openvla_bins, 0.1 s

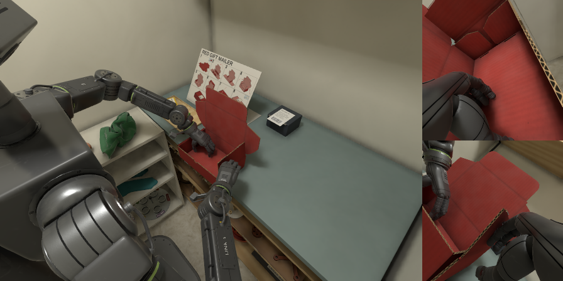R 62 118 753, 27 17 95, 20 -97 12, 31, tips 13 18 104, 17 61 105, 4 61 105, -11 61 102, -23 64 92. L -38 53 942, 6 72 70, -90 -25 34, 59, tips 13 -2 104, 17 -75 105, 3 -73 105, -11 -77 102, -23 -77 91. Base. Camera 1488, -6 -71 -70

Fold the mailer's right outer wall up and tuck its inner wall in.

128 125 130 122 119 118 97 128 128 128 128 128 128 128 128 128 128 128 128 128 128 128 128 128 128 128 128 128 190 128 128 128 128 128 128 128 128 128 128 128 128 128 128 128 128 128 128
